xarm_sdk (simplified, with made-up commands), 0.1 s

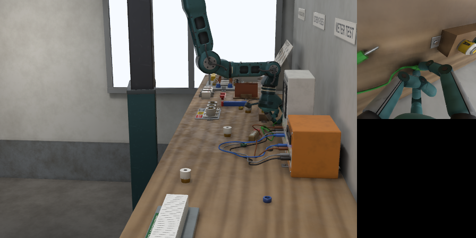R 446 62 863, 36 35 -87, 62 61 50, 19, tips 0 29 106, 12 7 150, -9 5 148. Base. Camera -57 -1872 1398, 4 97 -25, 100 -5 -2
arm.set_servo_cartesian([445.7, 62.4, 863.4, 150.1, 0.0, 134.5])
arm.set_gripper_position(111)
arm.move_thumb(0.0, 29.2, 105.5)
arm.move_index(12.1, 7.0, 149.7)
arm.move_middle(-9.2, 5.3, 148.4)
base.move(0.0, 0.0, 0.0)

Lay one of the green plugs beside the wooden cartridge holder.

arm.set_servo_cartesian([444.8, 62.1, 861.4, 150.1, 0.0, 134.5])
arm.set_gripper_position(92)
arm.move_thumb(0.0, 29.3, 105.8)
arm.move_index(-7.3, -4.3, 136.4)
arm.move_middle(9.6, -5.6, 133.6)
